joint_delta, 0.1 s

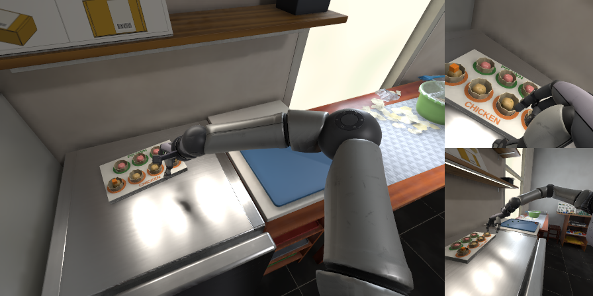R joints 112 40 58 102 -104 -31 76, 562 -24 80, -3 40 -91, 100 9 0, 29, tips 12 11 104, 12 68 105, 5 37 62, -8 34 55. Torso joints 737. Base. Camera 126 -33 563, 65 -27 -71, -38 -92 0

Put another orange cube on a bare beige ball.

R542621464569520482398501t500500500i500500500m500500500r500500500 B500500500
